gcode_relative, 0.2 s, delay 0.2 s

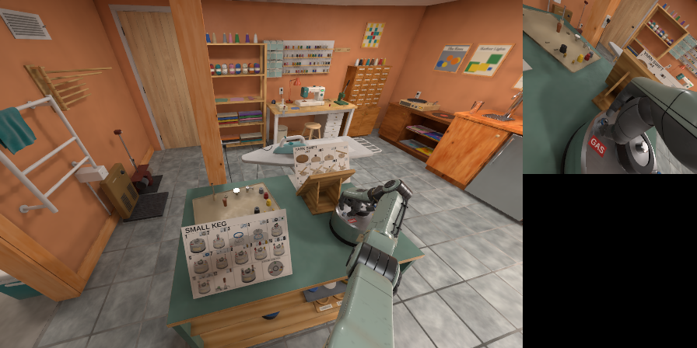R 750 353 175, 1 6 -100, 9 99 6, 9, tips 19 36 149, 21 77 150, 8 51 86, -13 48 78. Base. Head 57 36. Camera 78 74 830, 44 68 -59, 84 -54 0

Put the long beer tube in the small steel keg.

G91 G1 X-0.3 Y-0.7 Z17.3
M100 (middle) 0.0 -0.1 0.9
